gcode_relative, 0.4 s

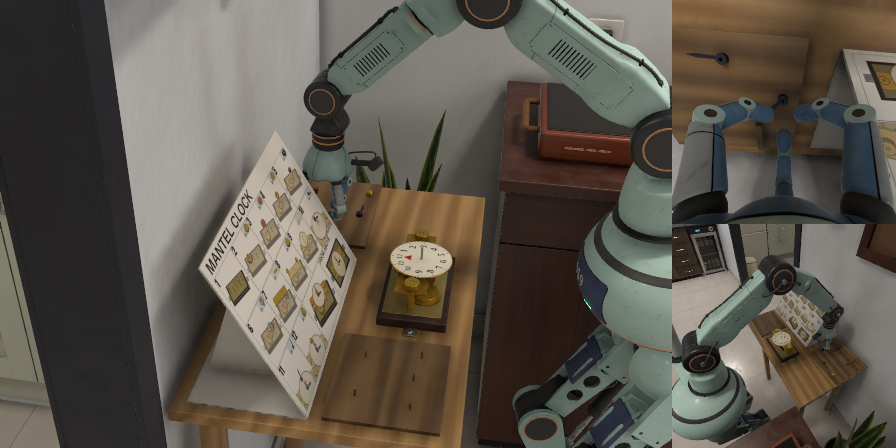R 523 -183 860, 1 0 -100, 65 76 1, 26, tips 0 -21 133, 18 10 133, -18 10 133. Base. Camera 597 1303 1816, -5 -83 -55, -100 6 0

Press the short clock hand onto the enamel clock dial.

G91 G1 X0.7 Y-0.5 Z-8.3 A0.0 B0.0 C0.0 S26.4
